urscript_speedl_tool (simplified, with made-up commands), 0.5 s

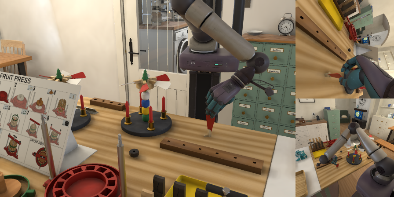R 237 432 940, -32 87 38, -77 0 -64, 16, tips 15 31 124, 24 62 125, 6 62 125, -10 40 66, -21 39 60. Base. Camera 537, -1 36 93, 100 3 0

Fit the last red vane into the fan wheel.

speedl(in_tool([0.008, 0.000, 0.047, -0.01, 0.02, 0.00]), a=5)
rq_move(212)
set_thumb([0.000, 0.000, 0.000])
set_index([0.000, 0.000, 0.000])
set_middle([0.000, 0.000, 0.000])
set_ring([0.000, 0.000, 0.000])
set_little([0.000, 0.000, 0.000])
set_base([0.000, 0.000, 0.000])
